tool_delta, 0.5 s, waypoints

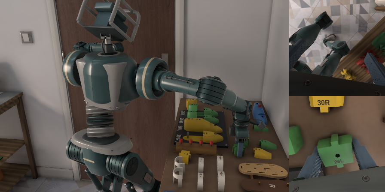R 389 697 1098, -1 100 -1, -13 -1 -99, 54. L -159 514 1513, 1 100 0, 97 -1 24, 110. Base. Camera 716, -1 36 93, 100 4 0

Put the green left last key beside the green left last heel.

R495492408500500500487 L500500500 B500500500
